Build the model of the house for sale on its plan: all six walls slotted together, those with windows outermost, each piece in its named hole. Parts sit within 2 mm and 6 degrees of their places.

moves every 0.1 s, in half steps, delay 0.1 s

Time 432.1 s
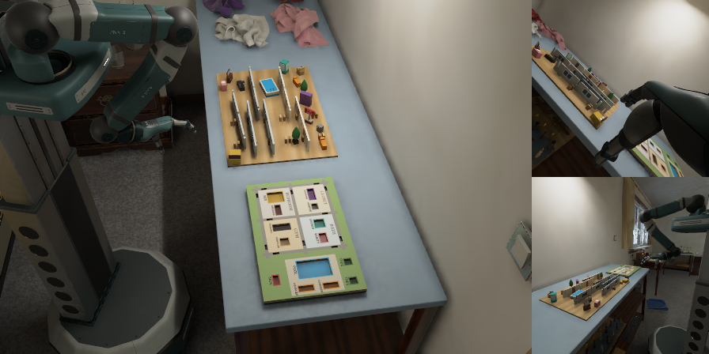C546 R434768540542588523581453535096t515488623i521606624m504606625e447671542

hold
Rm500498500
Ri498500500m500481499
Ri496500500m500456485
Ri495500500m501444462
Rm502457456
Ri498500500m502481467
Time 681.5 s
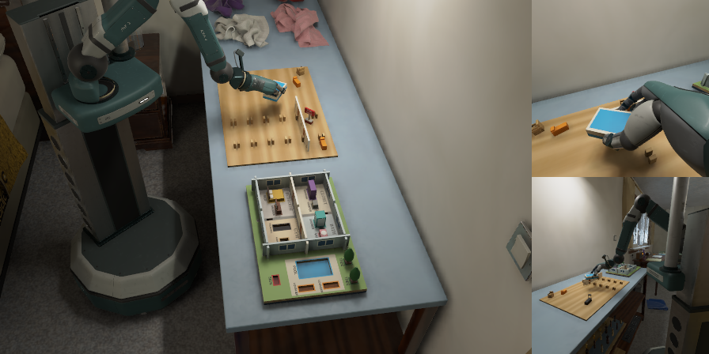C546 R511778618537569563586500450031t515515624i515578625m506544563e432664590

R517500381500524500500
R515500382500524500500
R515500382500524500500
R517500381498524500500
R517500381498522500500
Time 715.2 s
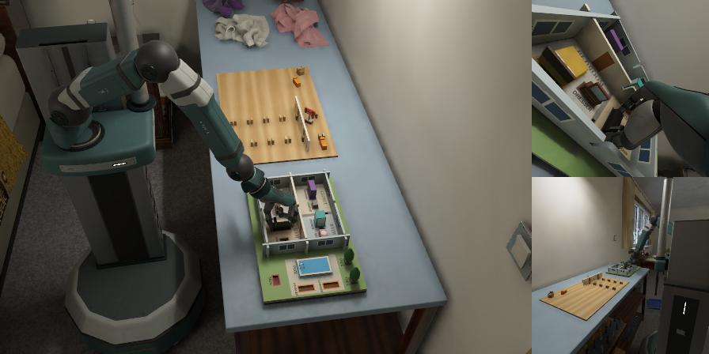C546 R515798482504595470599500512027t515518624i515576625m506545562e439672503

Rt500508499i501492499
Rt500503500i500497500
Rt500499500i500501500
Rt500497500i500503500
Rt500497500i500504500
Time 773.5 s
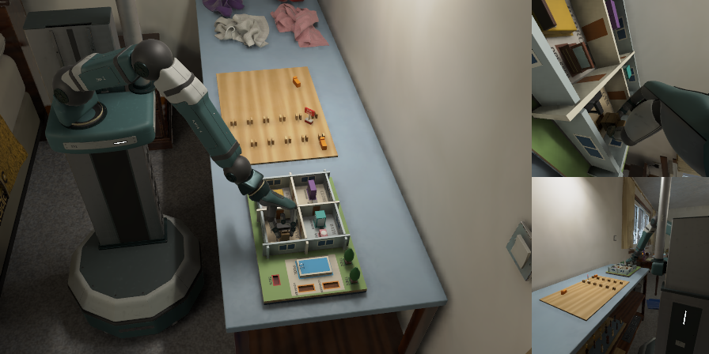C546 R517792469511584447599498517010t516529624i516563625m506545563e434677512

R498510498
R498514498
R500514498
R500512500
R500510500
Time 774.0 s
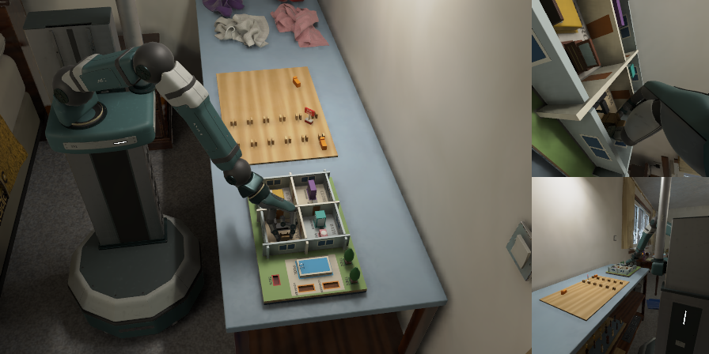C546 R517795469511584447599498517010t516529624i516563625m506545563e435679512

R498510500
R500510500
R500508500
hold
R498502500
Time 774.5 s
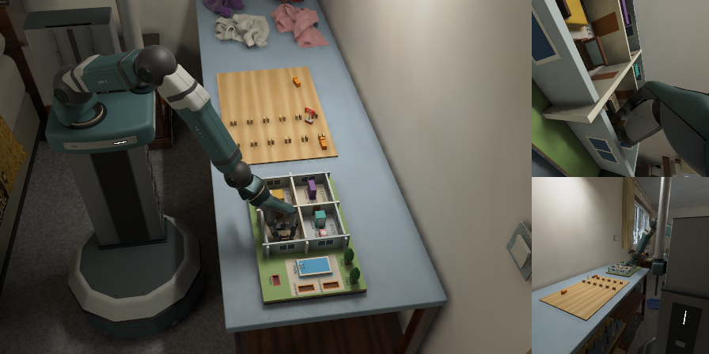C546 R517797469511584447599498517010t515529624i516563625m506545563e436681511

Rt502509498
hold
Rt501504499i500495499
Rt499500500i500500501
Rt500498500i500502500
Rt500497500i500502500
hold
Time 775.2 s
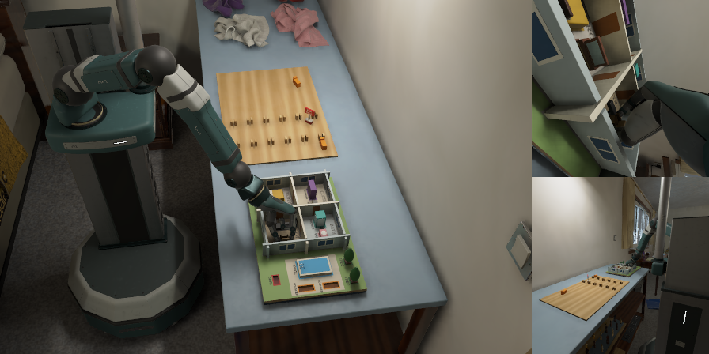C546 R517798469511584447599498517012t515528624i515565626m506545563e436681511

Rt500499500i500501500
Rt500501500
Rt500501500i500501500m500499504
R500498500t500499500m500498507
Ri500501500m500498508
R500492500m500500503
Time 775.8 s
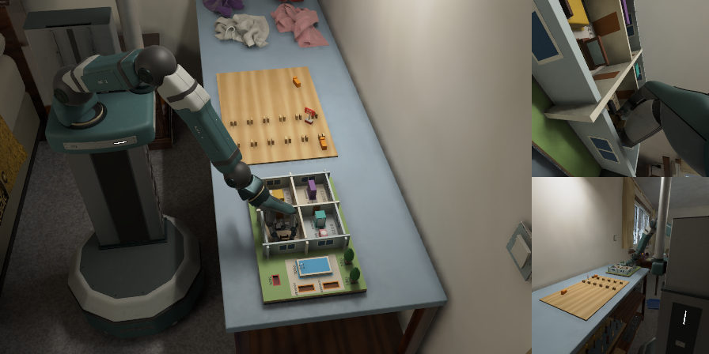C546 R517798469511584447599498517014t515527624i515567626m507544566e436681511

R500482500m500500502
R500468500m500500502
R500456500m500500502
R500462500t500500501m500500502
R498480500m500500502
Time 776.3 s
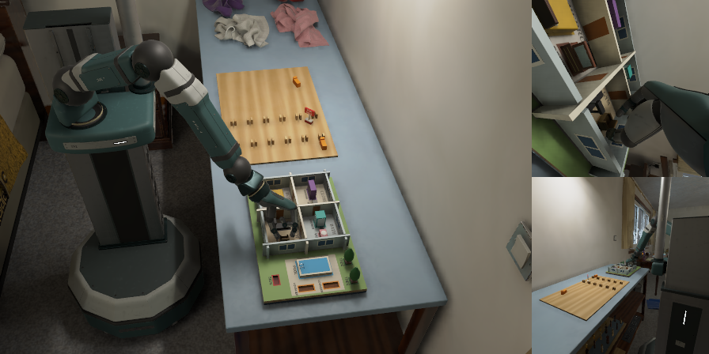C546 R517792469511584447599498517015t515526624i515568626m507543571e434677512

hold
Rm500501502
hold
R505484506502500500500t500502500i500498500
R514458521504500500500
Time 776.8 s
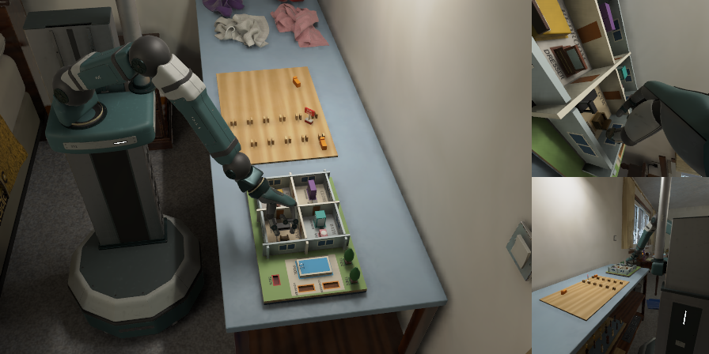C546 R517789469511584447599498517015t515526625i515568626m507543574e433675513

R527446543510500499500
R540454568516502498500
R552468585524506497500
R558478590528510499500
R559486592530512499500
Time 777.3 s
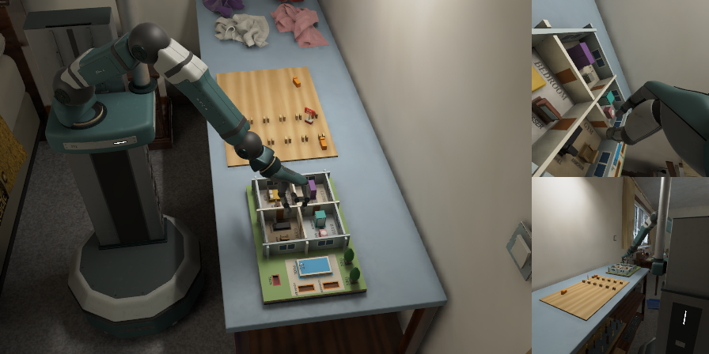C546 R526779484511590459599494514012t515527625i516566626m507543574e432670519

R559492592532516498500
R558496590532518498500
R556498590532520500500
R556498590532520502500
R557498592532520502500
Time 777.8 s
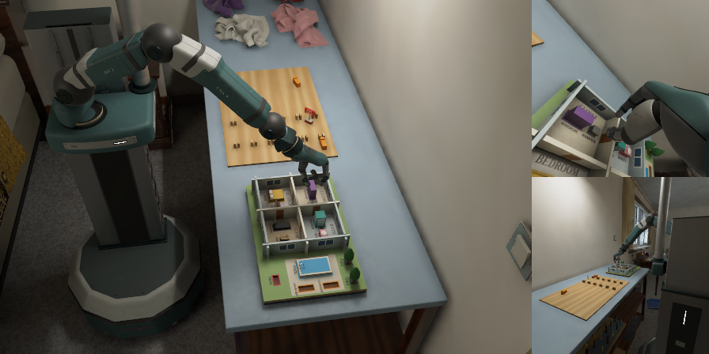C546 R541778508507599484600493497012t515528625i516566626m507543574e438675527

R559500592530520503500
R559500592527518503500
R559500592523514504500
R557500594520510502500
R545500575514506500500
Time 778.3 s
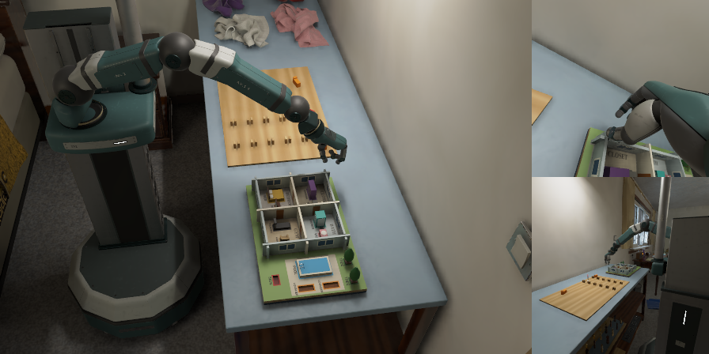C546 R556778531503600508598499481012t515528625i516566626m507543574e445686536

R523500540
R505498509502500500500
hold
hold
B496500500
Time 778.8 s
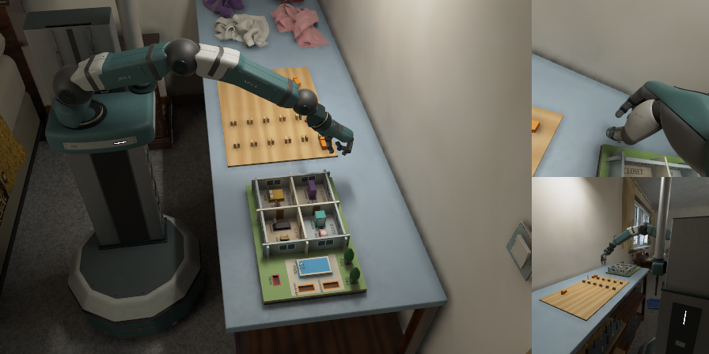C546 R560778539502599512598500479012t515528625i516566626m507543574e448693540

B487500500
B477500500
B476500500
hold
B497500507
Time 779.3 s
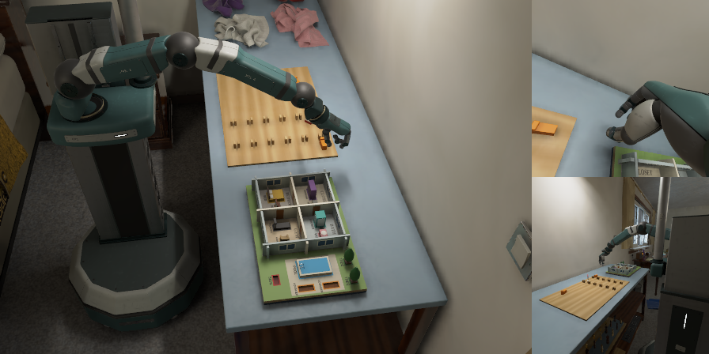C546 R559778548502599512598500479012t515528625i516566626m507543574e447693547

B501500518
R500500502 B500500534
R499498510 B500500548
B500500560
R500500500 B500500568
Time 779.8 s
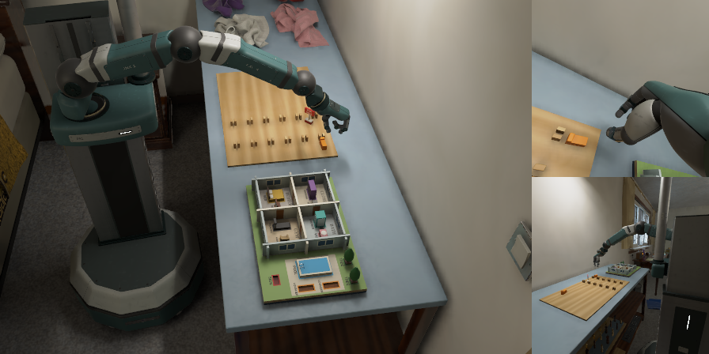C546 R560778568501599512599500489012t515528625i516566626m507543574e448693555

B500500574
B500500578
B500500580
B500500579
B500500575
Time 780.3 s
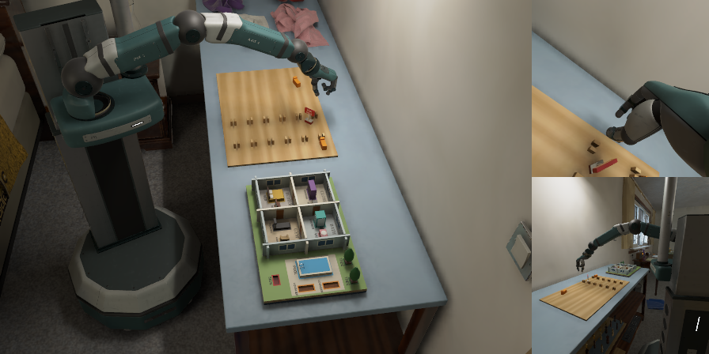C546 R554778615498599512599500513012t515528625i516566626m507543574e448693577

B500500567
B500500558
B500500548
R500500498 B500500535
B500500521
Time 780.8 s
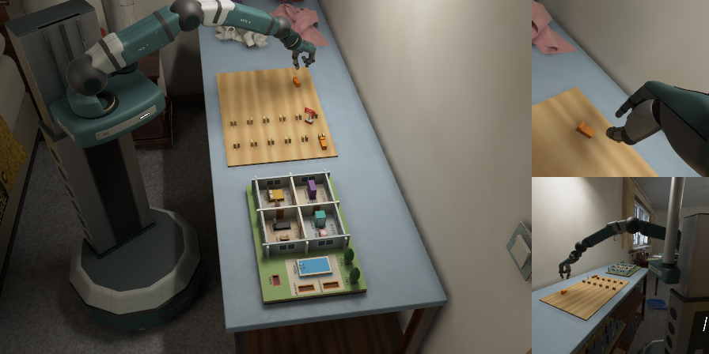C546 R537778660495599511593500537012t515528625i516566626m507543574e444693596

hold
R502498496
hold
hold
hold
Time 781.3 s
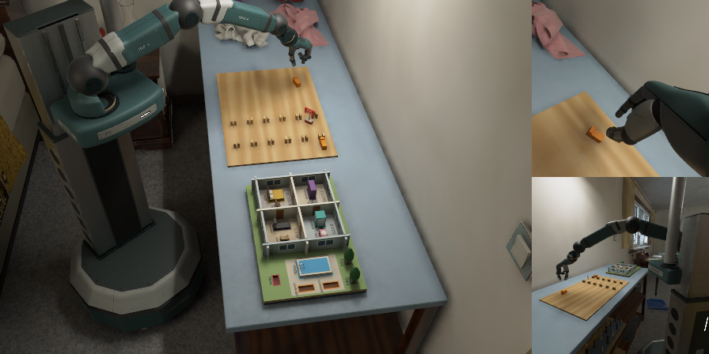C546 R535778663495599511592500539012t515528625i516566626m507543574e442693599

R496526502
R492554505500498500500
R492574505
R496572502
R500560500
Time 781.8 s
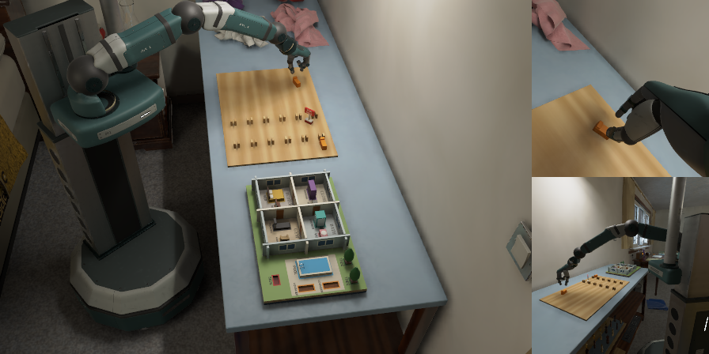C546 R534789664495599511592500540012t515528625i516566626m507543574e443698600

R500548500
R500534500
R498524500
R500510500
hold
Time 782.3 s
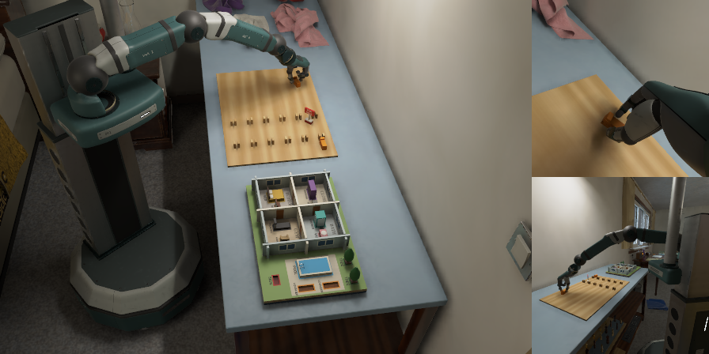C546 R534799664495599511592500540012t515528625i516566626m507543574e445706601

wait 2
R500500500t500506500i500494500
hold
Ri500493500
Rt500506500i501493500
Rt500502499i500497499
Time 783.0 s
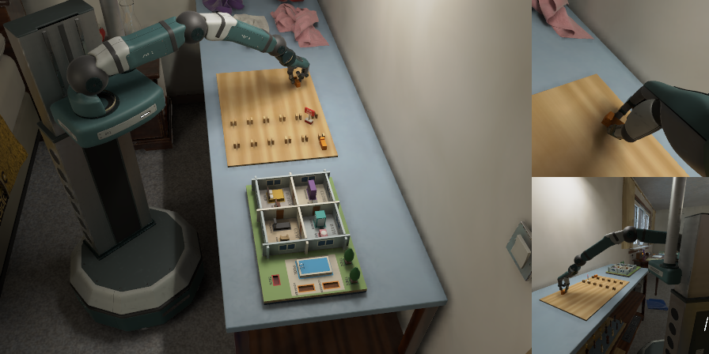C546 R534799664495599511592500540005t515532625i515561626m507543574e445707601

Rm500500499
R500502498504506502500
R500502496513518505500m500500498
R499500494521528506500
R499500494525532507500
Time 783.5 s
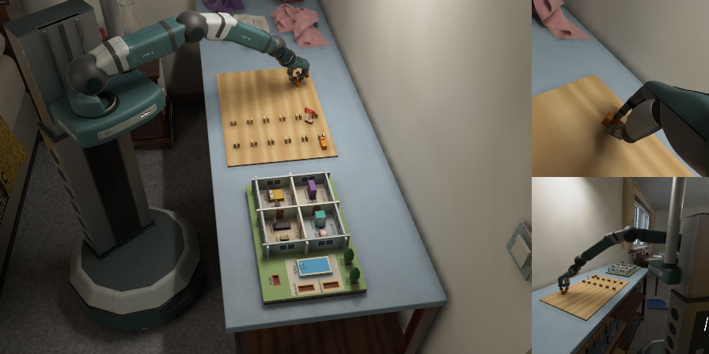C546 R534799664494599515594500535005t515532624i515560626m507544573e445706601

R500500496525532505500
R499502494525530505500
R499502494527528503500
R499502494528528501500
R497502494528526501500
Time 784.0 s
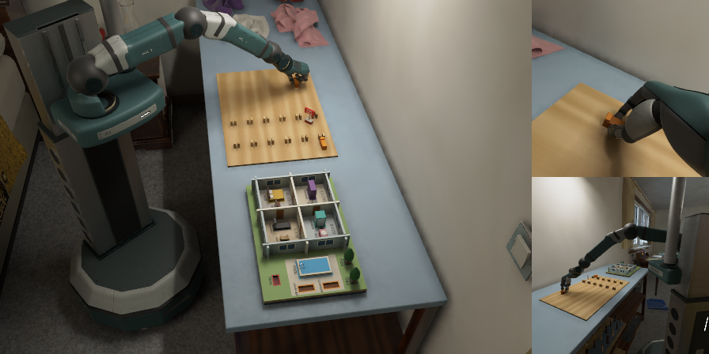C546 R534799663497592538600500508005t515532624i515560626m507544572e445702600

R497504494530526501500
R497504494532524498500
R497504494532522496500
R497504494532520494500
R496504496534520494500
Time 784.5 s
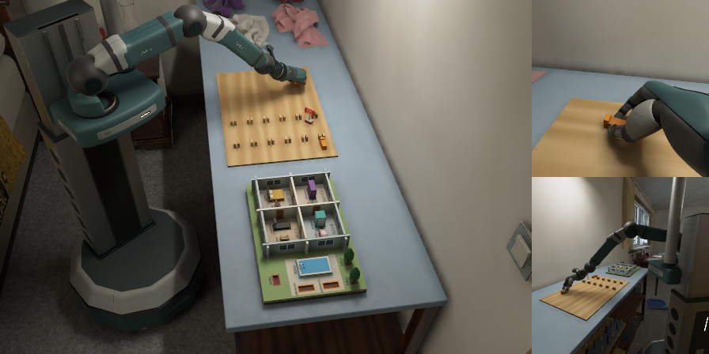C546 R533800663509579561599500486005t515532624i515560626m507544572e445700599

R496506496535518492500
R496506496535516492500
R498506496527512493500
R500502498516506496500
hold
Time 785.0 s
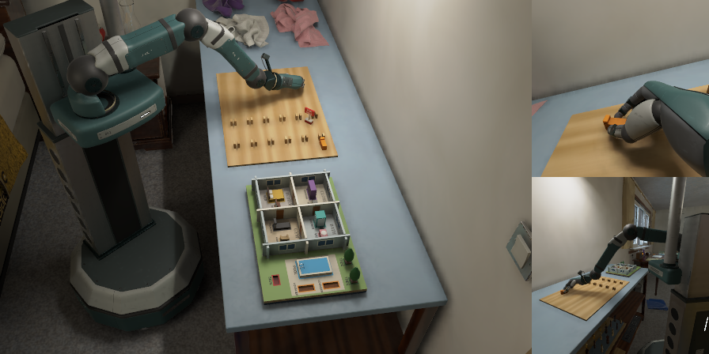C546 R533800663523558578596500472005t515532624i515560626m507544572e446704599

hold
Rt501504499i501497499
R500496500t501508498i501493498m500500498
R500474498t501509498i501492498m500500497
R499450492m500500497
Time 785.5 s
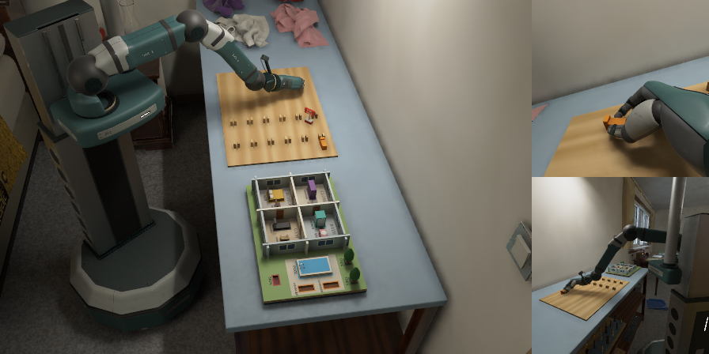C546 R533800663524556580596500471004t515532624i516560625m507544572e446704599

R501428470500504500500m500500497
R502424445500508500500m500500497
R503434419500510500500m500500497
R503452403500514500500
R504468393500516500500i501492497m500500497
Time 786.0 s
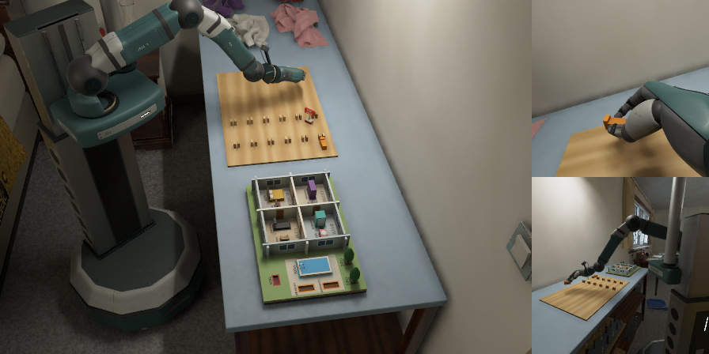C546 R534784652528556578594500467004t515533624i516560626m507544567e444688593

R506480389500516500500
R505488387498516500500
R505494387498518500500m500501498
R505496387500518500500
R505500387500518500500
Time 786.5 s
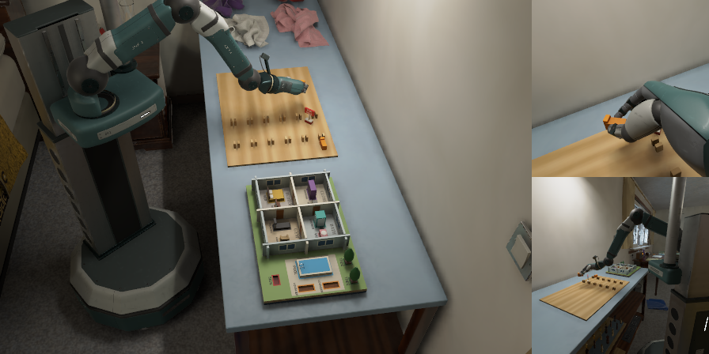C546 R535779627538556574589500455004t515533624i516559625m507544564e444678581

R507500384500520500500
R507500382500520500500
R505500385500520500500
R505500387498520500500
R505500385498520500500
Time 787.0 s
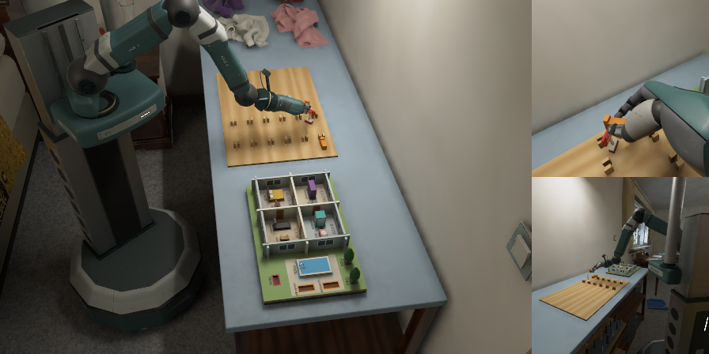C546 R537779595550556566579500439004t515533624i516559625m507545563e445675569

R505500385500520500500
R505500385500520500500
R505500385500520500500
R505500383500520500500
R505500383500520500500
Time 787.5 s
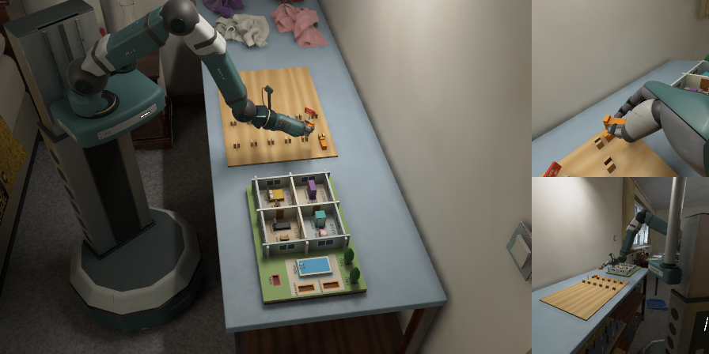C546 R538779566561556556568500426004t515533624i516559625m507545563e446674556

R505500385500520502500
R505500383500520502500
R505500385498520500500
R505500383498520500500
R505500383500520500500
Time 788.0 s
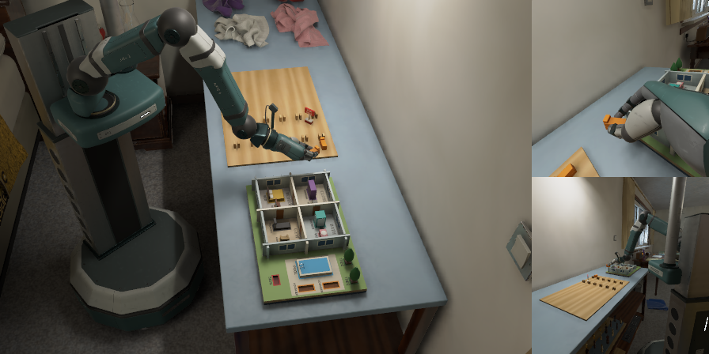C546 R540779537569557545554500416004t515533624i516559625m507545563e445674544

R505498383500520500500
R505498383500518500500
R505500383498518500500
R505500385498518500500
R503500385500518500500
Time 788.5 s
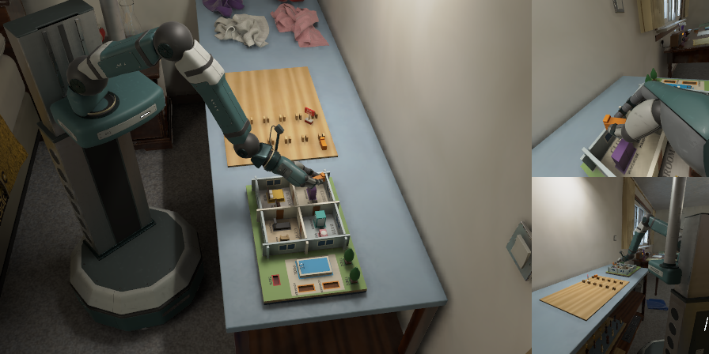C546 R542779508576557533540500408004t515533624i516559625m507545563e444678532

R503500385500518500500
R505500383500516500500
R505500383498516500500
R503500383498516500500
R503502385500516500500
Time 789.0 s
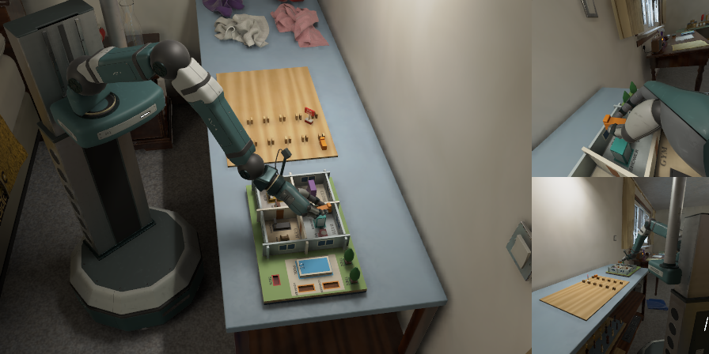C546 R544779478579557521526500403004t515533624i516559625m507545563e443684520

R505504385500514500500
R505508383500514500500
R503516383500514500500
R502528389500512500500
R503540397498512500500
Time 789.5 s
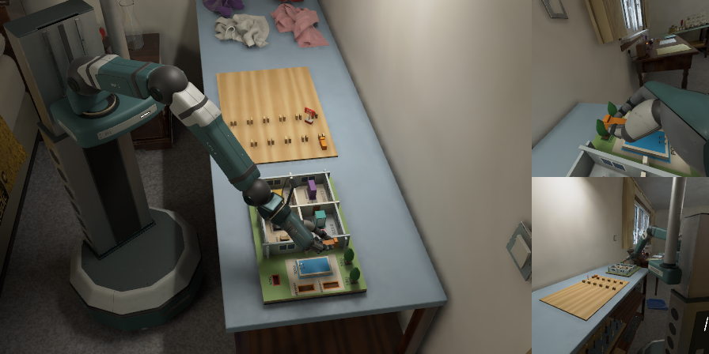C546 R545781449581557512514501401004t515533624i516559625m507545563e441696509

R501560421
R498570450500506498500
R498550478
R497520492
hold
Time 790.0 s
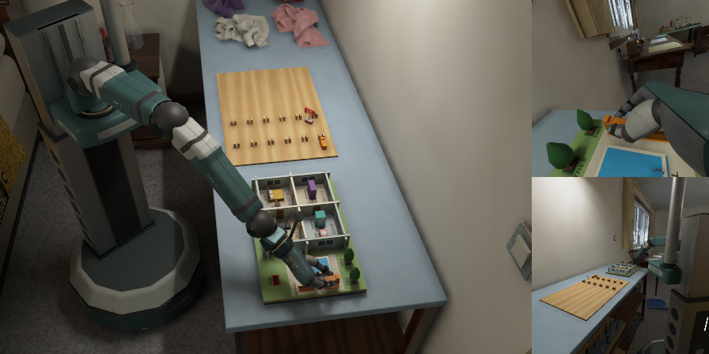C546 R546794432582557506507501400004t515533624i516559625m507545563e441718503

R498500498
R500500498500500502500
R500504500501498506500
R502506500501498510500
R502508500501498508500
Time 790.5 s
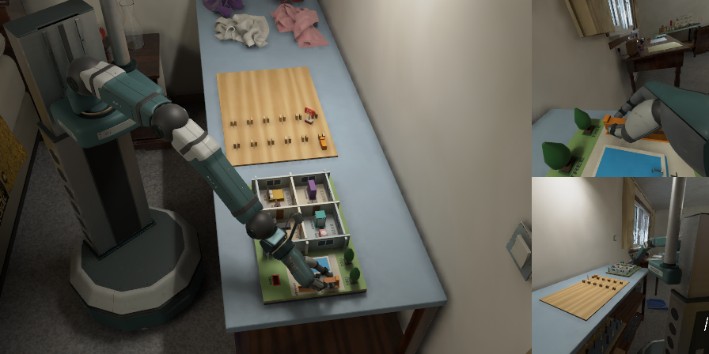C546 R546795432582558506507501400004t515533624i516559625m507545563e441719503

R500508500
R498506500
R498504500
R500502500
R502502500
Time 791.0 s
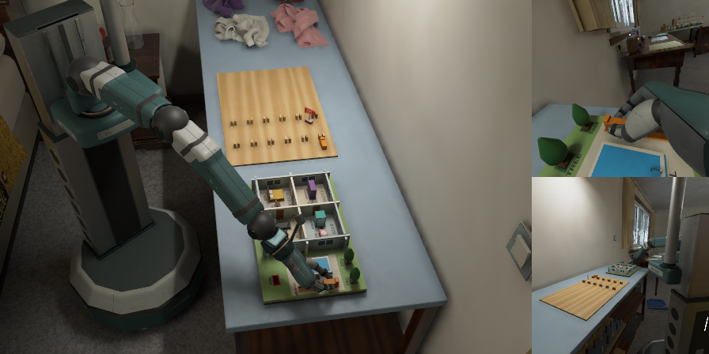C546 R546797432579561508509501400004t515533624i516559625m507545563e441720503

R502506500
R500510500
hold
hold
hold
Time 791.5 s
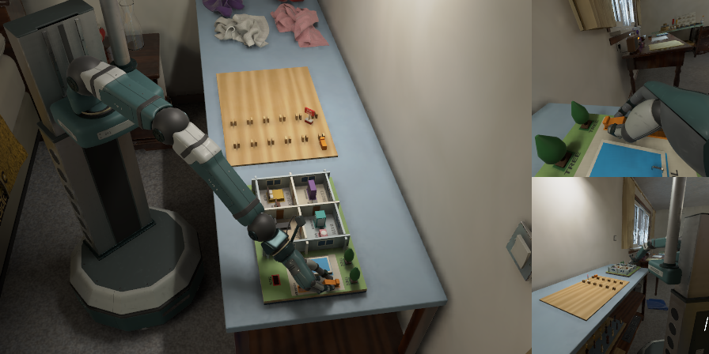C546 R546798432579561508509501400004t516533624i516559625m507545563e441722503

R504500500
R508500499
hold
hold
R502498500
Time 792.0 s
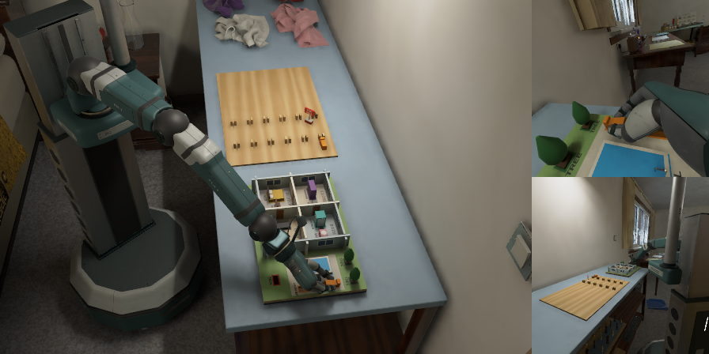C546 R547798432579561508509501400004t515533624i516559625m507545563e441724503

hold
Rt500506498i501495499
Rt500502500i500498500
Rt500499500i500501500
Rt500497500i499503500
